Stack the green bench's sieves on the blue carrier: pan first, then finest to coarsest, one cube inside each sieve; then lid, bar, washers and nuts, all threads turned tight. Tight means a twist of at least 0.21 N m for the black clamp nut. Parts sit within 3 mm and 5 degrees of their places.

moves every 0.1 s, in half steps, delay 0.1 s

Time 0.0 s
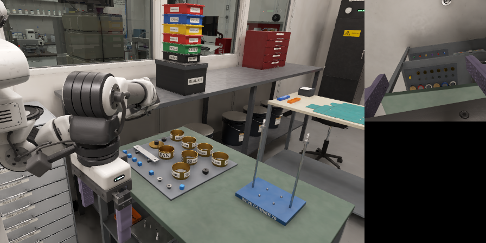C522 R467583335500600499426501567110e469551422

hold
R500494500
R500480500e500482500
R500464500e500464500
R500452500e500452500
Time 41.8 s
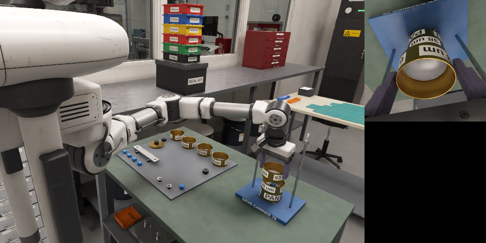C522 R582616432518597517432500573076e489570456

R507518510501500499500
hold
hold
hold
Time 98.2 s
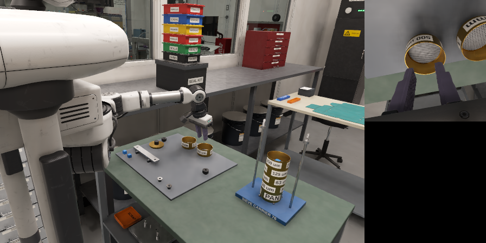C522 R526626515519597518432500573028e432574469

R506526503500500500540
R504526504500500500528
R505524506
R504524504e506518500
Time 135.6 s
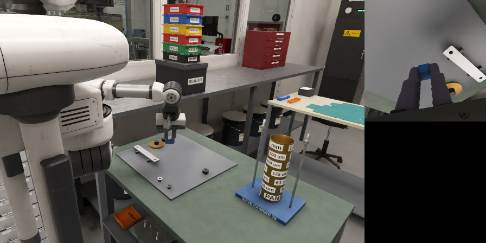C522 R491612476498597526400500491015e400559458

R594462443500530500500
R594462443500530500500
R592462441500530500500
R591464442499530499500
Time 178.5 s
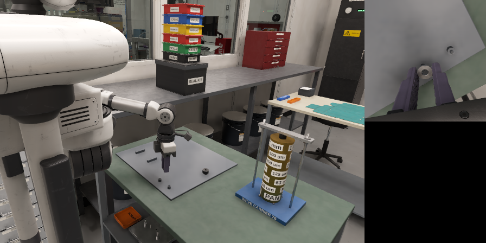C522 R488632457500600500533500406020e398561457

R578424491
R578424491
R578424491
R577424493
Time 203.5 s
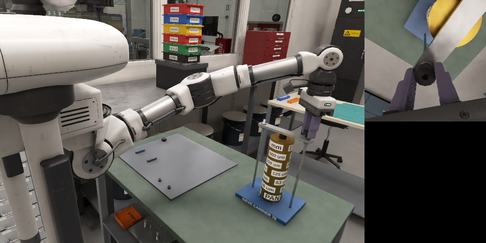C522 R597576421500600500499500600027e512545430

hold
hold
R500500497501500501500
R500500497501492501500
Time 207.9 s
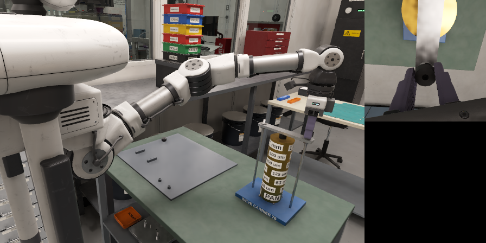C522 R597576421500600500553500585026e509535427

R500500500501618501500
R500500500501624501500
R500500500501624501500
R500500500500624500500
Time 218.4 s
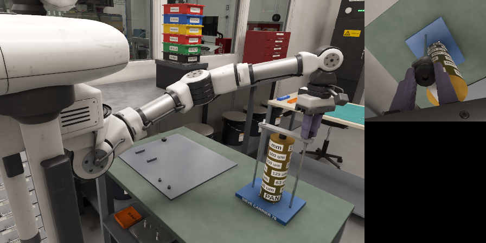C522 R598577421500600499404500472025e511543429

R500498503503622500500
R500498503503622500500
R500498503503622500500
R500498503503622500500
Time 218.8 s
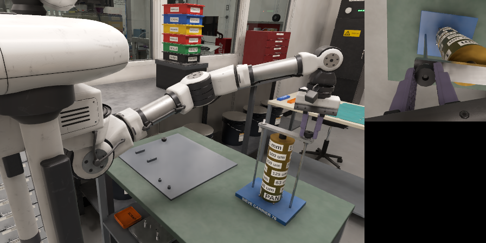C522 R597577421500600499416500555025e511545430

R501498501503622500500
R501498501503614500500
R501498501503574500500
hold
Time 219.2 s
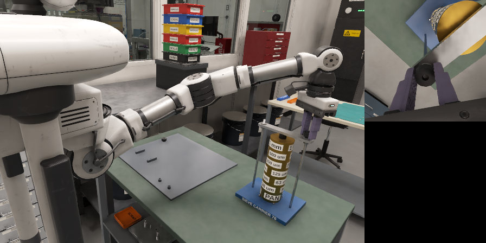C522 R597577421500600499487501599025e512546430

hold
hold
R501498501501500499511
hold
hold
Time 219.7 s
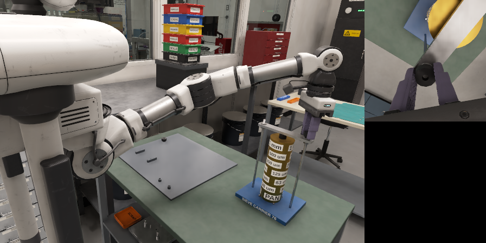C522 R597577421500600499500501600025e512546430

hold
hold
R501500499
R501500499500472500500
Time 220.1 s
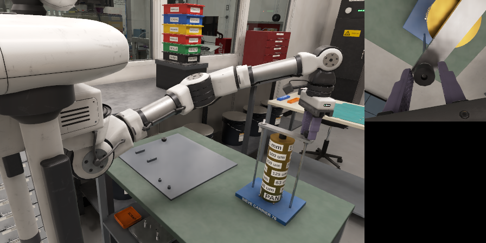C522 R597577422500600500500500600036e512545430

R500500500500426500500
R500500500500392500500
R500500500500380500500
R500500500499378499500
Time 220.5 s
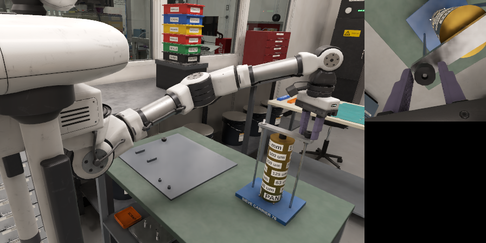C522 R597577421500600500457500590036e512545430

R500500500499378499500
R499500501499378499500
R500500500500378500500
R500500500500376500500
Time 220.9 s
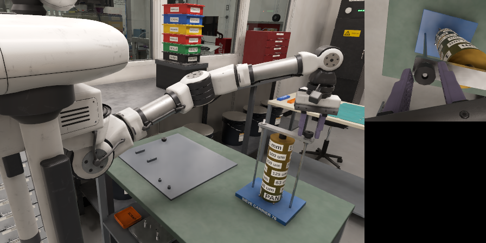C522 R597577421500600500403500525036e511544430

R501500499499376499500
R500500500499378499500
R499500501499378499500
R500500500499378499500
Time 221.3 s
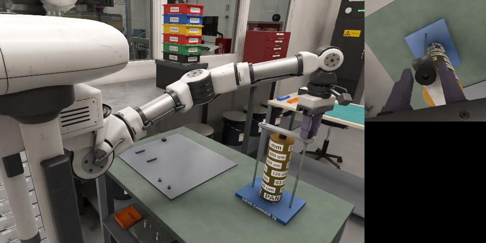C522 R598577421500600500419500441036e511543429

R500502500500378500500
R500500500500378500500
R500500500499378499500
R500500500500378497500
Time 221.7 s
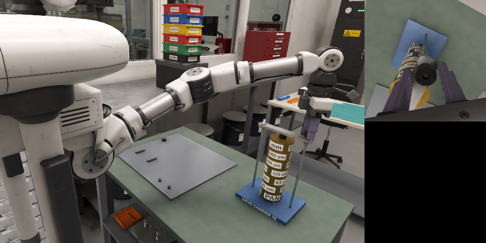C522 R598577421500600500494500400036e511541429

R500500500500376500500
R500500500500376500500
R500500500499378499500
R500500500499378499500
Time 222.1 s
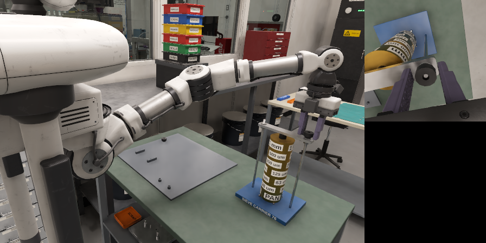C522 R598577421500600500573500432036e510540428

R500500500499378499500
R500500500500404500500
R500500500500450500500
hold
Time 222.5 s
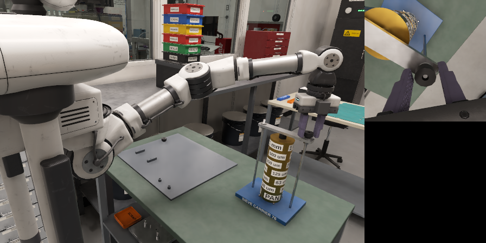C522 R598577421501600500600499506036e509538428

hold
hold
R500500500500500500480
hold
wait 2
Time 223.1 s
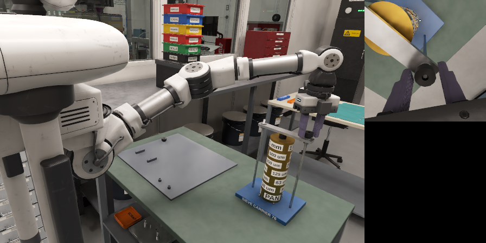C522 R598577421501600500599499513036e509538428

hold
R500500500
hold
hold
R500500500500524500500
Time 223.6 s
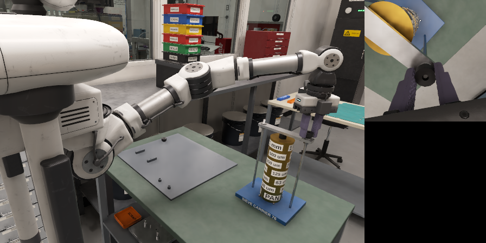C522 R598577421500600500599500513026e509538428

R500500500501568501500
R500500500501600501500
R500500500500610500500
R500500500500612500500
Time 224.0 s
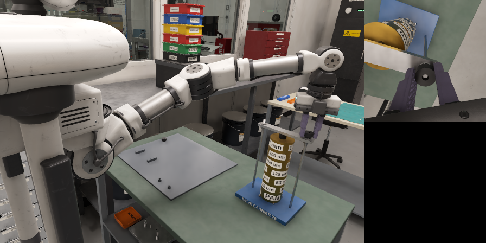C522 R598577421500600500593500463025e510539428

R500500500500612500500
R500500500501612501500
R499500501501612501500
R499500501501612501500
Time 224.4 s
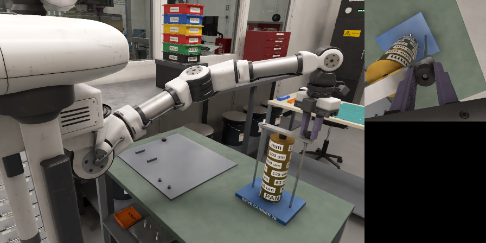C522 R598577421501600500538500407025e510540429

R499500501501612501500
R499500501501612501500
R499500501501612501500
R499500501504612502500
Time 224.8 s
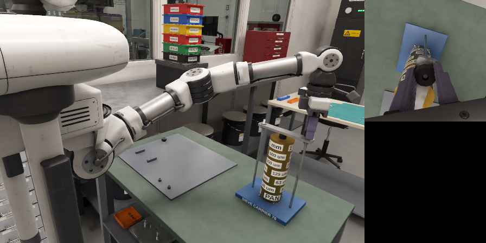C522 R598577421501600499460500409025e510542429

R499500501504612502500
R499500501503612500500
R500500503503614500500
R500500503503614500500
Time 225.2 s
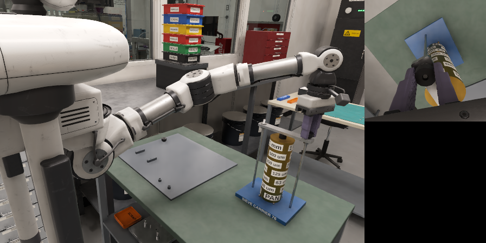C522 R598577421500600499406500466025e511543430

R500500503503612500500
R500500503503600500500
R500500503503578500500
R500500503503562500500
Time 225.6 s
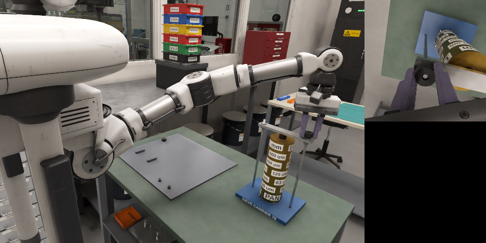C522 R597577421500600499408500539025e511544430

R500500503503556500500
R500500503503556500500
R501498501503556500500
R501498501503544500500
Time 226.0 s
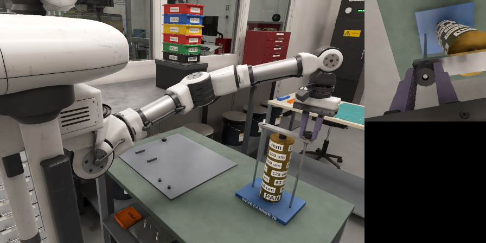C522 R597577421500600500431500572025e511545430

R501498501501524499500
hold
hold
R501498501500500500515
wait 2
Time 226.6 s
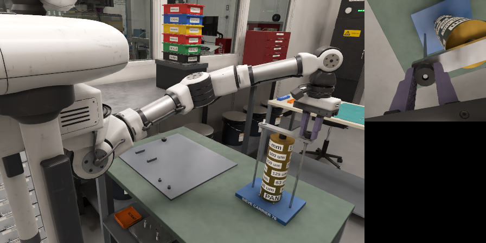C522 R597577421500600500442500582025e511545430

hold
R500500500
hold
R500496500
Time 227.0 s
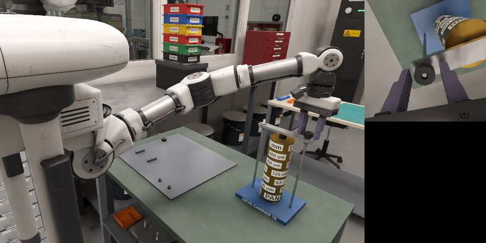C522 R597577421500600500442500582040e511545430

R500474500
R500450500
R496446504
R485456513500496500500
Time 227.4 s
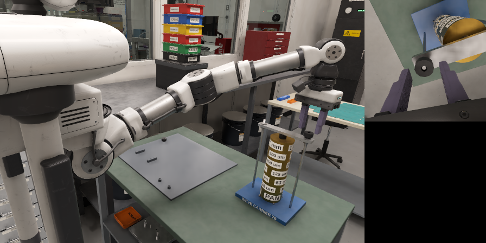C522 R597570422500600500442500582040e512542427

R467476535500490500500
R450490556500484500500
R435500572500480500500
R428500578500478500500
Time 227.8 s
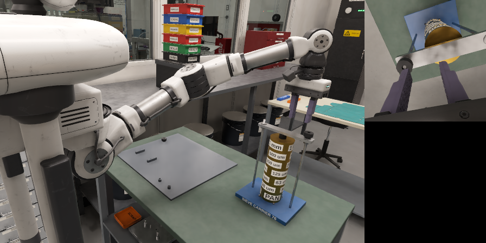C522 R590566430501600500436500577040e507539432

R424502582501476501500
R422502584500476503500
R422506584499476501500
R424514582499474501500
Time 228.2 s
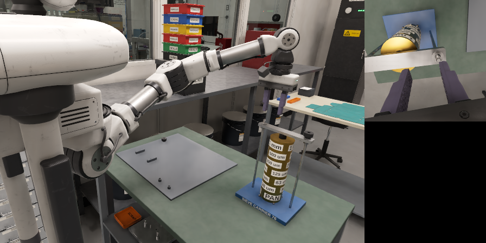C522 R574566447500600500424500565040e491539447

R425524581500472500500
R428532578500470500500
R431542579500468500500
R432548577499468501500
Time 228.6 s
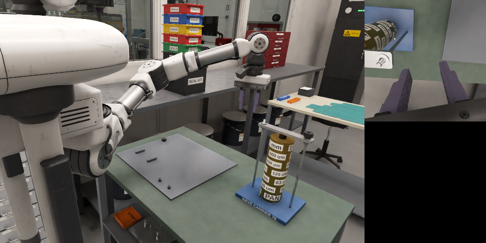C522 R558571463501600500412501548040e474542457

R431550576499466501500
R431552573500466500500e428510522
R431552573500466500500e428504516
R432552574500468500500
